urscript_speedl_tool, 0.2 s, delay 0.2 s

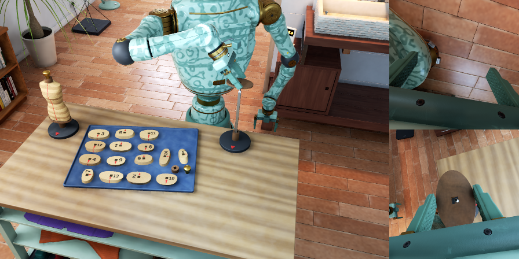R 166 717 1115, 61 77 -17, -28 0 -96, 58. L 421 1401 1655, 0 100 0, 98 0 -21, 110. Base. Camera 1862, 0 65 76, 100 0 0

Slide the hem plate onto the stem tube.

speedl(in_tool([-0.001, -0.001, 0.001, 0.01, -0.02, 0.00]), a=5) # right
rq_move(135) # right
speedl(in_tool([0.000, 0.000, 0.000, 0.00, 0.00, 0.00]), a=5) # left
rq_move(0) # left
set_base([0.000, 0.000, 0.00])
